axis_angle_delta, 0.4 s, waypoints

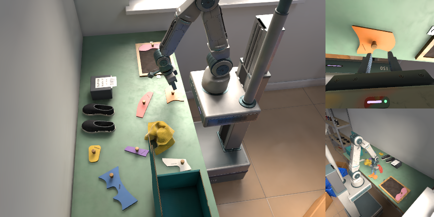R 290 -29 868, -30 -8 -95, 22 -97 1, 40. Base. Camera 535 1014 1936, -12 -63 -77, -99 16 1

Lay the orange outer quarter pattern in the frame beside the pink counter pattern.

position: 0.0 1.3 0.0; rotation: 0.36 0.24 -0.90 1.6
base: 0.0 0.0 0.0
